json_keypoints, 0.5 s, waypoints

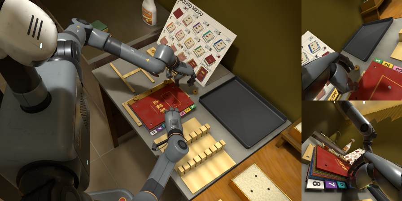R 424 261 42, 7 64 -77, 8 76 64, 12, tips 17 33 124, 25 61 125, 6 61 124, -14 61 121. L 525 414 87, -1 1 -100, -100 -8 1, 40, tips 17 -18 124, 26 -75 125, 6 -75 124, -13 -40 67. Base. Camera 261 -395 1042, 8 61 -79, 99 -13 -1
{"right": {"points": [415.7, 184.3, 133.9, 423.1, 248.4, 31.5, 425.7, 272.7, 51.8], "thumb": [16.7, 32.7, 123.7], "index": [24.8, 61.2, 124.8], "middle": [5.6, 61.0, 124.4], "ring": [-13.9, 61.4, 120.8]}, "left": {"points": [525.7, 413.3, 207.0, 494.7, 411.6, 87.2, 554.6, 416.4, 86.7], "thumb": [16.7, -18.3, 123.6], "index": [26.1, -74.8, 124.6], "middle": [5.6, -74.9, 124.4], "ring": [-13.1, -40.3, 66.9]}, "base": [0.0, 0.0, 0.000]}

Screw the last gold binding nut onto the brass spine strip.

{"right": {"points": [415.8, 185.1, 133.5, 423.0, 249.8, 31.5, 425.5, 273.2, 51.1], "thumb": [18.2, 33.8, 122.8], "index": [24.6, 61.8, 124.7], "middle": [5.6, 60.3, 124.4], "ring": [-13.4, 60.7, 120.7]}, "left": {"points": [590.9, 416.5, 168.1, 560.5, 418.4, 48.2, 620.8, 416.9, 48.1], "thumb": [16.7, -18.4, 123.6], "index": [26.0, -74.9, 124.6], "ring": [-13.2, -40.3, 67.0]}, "base": [-0.1, 0.0, 0.000]}
